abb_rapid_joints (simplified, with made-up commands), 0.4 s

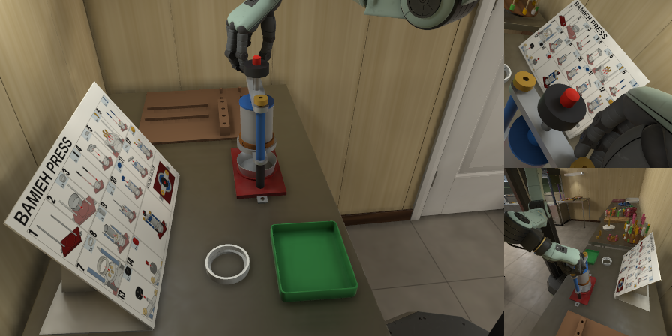R joints 42 35 68 37 -95 -77, 610 -306 1039, 0 0 -100, 75 66 0, 23, tips 19 34 149, 31 77 151, 8 76 150, -13 49 79. Torso joints 833. Camera 484 564 1408, 12 -79 -61, -99 -14 -1
MoveAbsJ [41.7,34.5,67.5,36.9,-95.5,-77.2], v10, fine, tool0;
g_MoveTo 23.2;
Set_thumb [19.2,34.4,149.2];
Set_index [31.3,76.8,150.6];
Set_middle [7.8,76.4,150.2];
Set_ring [-13.5,48.6,79.4];
Set_torso [833.1];

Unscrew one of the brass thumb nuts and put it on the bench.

MoveAbsJ [41.7,34.7,68.9,37.0,-96.6,-76.3], v30, fine, tool0;
g_MoveTo 5.6;
Set_thumb [20.5,48.8,145.3];
Set_index [30.0,69.8,148.1];
Set_middle [7.8,71.4,147.1];
Set_ring [-13.5,48.6,74.2];
